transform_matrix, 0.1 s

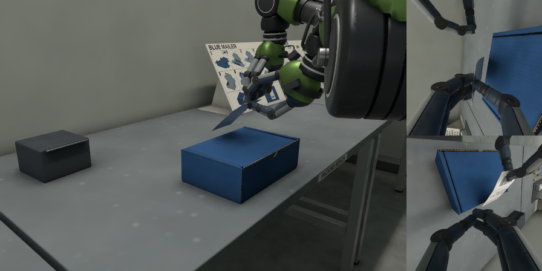R 550 -61 160, -8 55 -83, -10 82 56, 0, tips 0 -4 145, 12 6 146, -12 4 147. L 462 23 168, 86 23 -45, -44 -12 -89, 0, tips 0 5 144, 12 -6 146, -12 -6 146. Base. Camera -63 524 317, 78 -55 -30, -57 -82 1
right matrix: -0.992 -0.097 -0.078 0.550 -0.124 0.825 0.552 -0.061 0.011 0.557 -0.830 0.160; gripper: 0.000; thumb: 0.000 -0.004 0.145; index: 0.012 0.006 0.146; middle: -0.012 0.004 0.147
left matrix: 0.259 -0.439 0.860 0.462 -0.966 -0.120 0.230 0.023 0.002 -0.891 -0.455 0.168; gripper: 0.000; thumb: 0.000 0.005 0.144; index: 0.012 -0.006 0.146; middle: -0.012 -0.006 0.146
base: 0.000 0.000 0.000

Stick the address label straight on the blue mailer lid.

right matrix: -0.992 -0.101 -0.071 0.543 -0.124 0.822 0.556 -0.066 0.002 0.561 -0.828 0.164; thumb: 0.000 -0.002 0.144; index: 0.012 0.005 0.146; middle: -0.012 0.002 0.146
left matrix: 0.259 -0.432 0.864 0.455 -0.966 -0.114 0.232 0.018 -0.001 -0.895 -0.447 0.172; thumb: 0.000 -0.018 0.130; index: 0.012 0.016 0.133; middle: -0.012 0.017 0.133
base: -0.015 -0.008 -0.008
